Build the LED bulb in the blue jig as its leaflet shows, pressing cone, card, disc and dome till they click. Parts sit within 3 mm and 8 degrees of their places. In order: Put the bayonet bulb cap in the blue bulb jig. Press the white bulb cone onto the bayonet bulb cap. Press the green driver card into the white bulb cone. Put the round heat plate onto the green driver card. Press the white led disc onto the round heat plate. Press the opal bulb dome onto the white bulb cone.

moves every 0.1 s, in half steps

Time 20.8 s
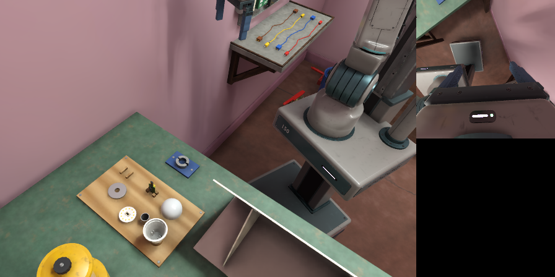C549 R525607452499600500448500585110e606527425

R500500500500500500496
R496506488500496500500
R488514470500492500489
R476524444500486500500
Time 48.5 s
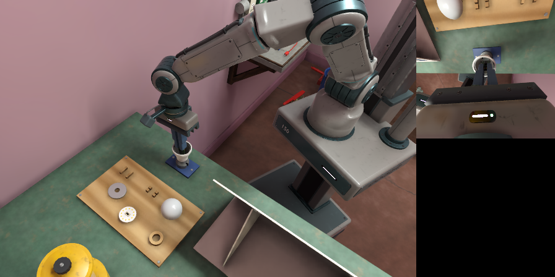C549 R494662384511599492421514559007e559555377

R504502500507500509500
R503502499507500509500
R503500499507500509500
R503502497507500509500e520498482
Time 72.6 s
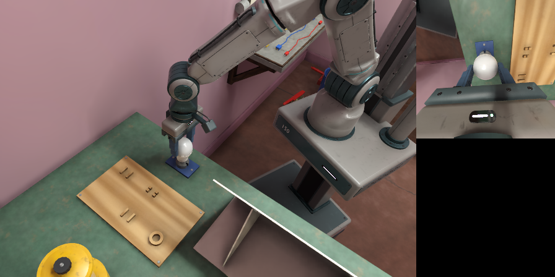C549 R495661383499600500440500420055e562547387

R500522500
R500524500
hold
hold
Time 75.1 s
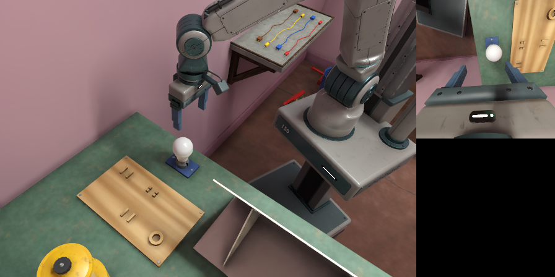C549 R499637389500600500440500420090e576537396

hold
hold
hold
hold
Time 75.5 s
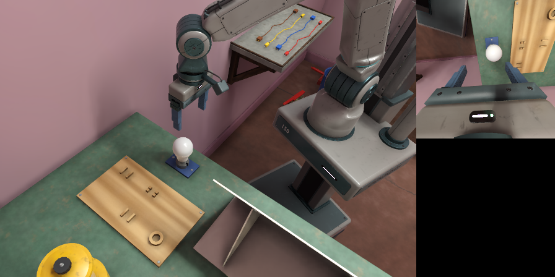C549 R499637389500600500440500420090e576537396

hold
hold
hold
hold
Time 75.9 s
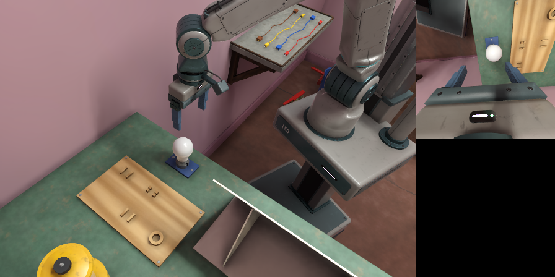C549 R499637389500600500440500420090e576537396

done
